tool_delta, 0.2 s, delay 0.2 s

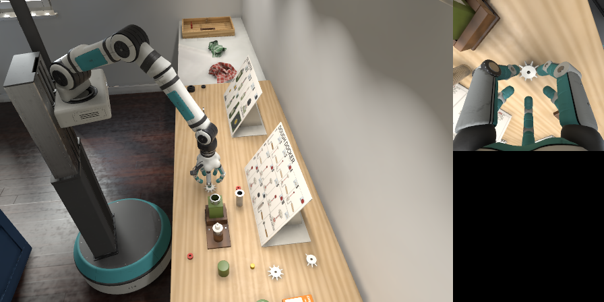R -89 989 921, -1 100 1, -3 -1 100, 59, tips 0 -38 147, 35 -11 147, 22 30 147, -22 30 147, -35 -11 147. Base. Camera 1059, -1 67 74, 100 2 0

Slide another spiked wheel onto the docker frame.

R500499511500499501500t500500501i500500500m500500500r500500500l500500500
